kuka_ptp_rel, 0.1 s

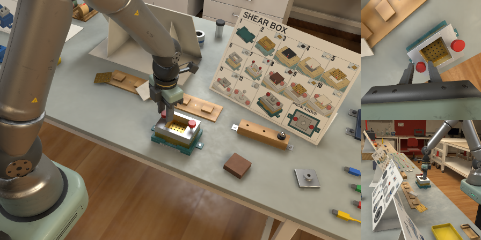R joints 31 22 10 122 -6 36 -168, 424 -164 87, 0 0 -100, -48 -87 0, 34. Torso joints 530. Base. Camera -204 -481 802, 63 27 -73, 43 -90 5

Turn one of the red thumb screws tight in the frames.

PTP_REL {A1 1.20, A2 -0.04, A3 1.39, A4 -0.04, A5 -0.84, A6 0.22, A7 0.86}
SET_torso({t1 -1.0})
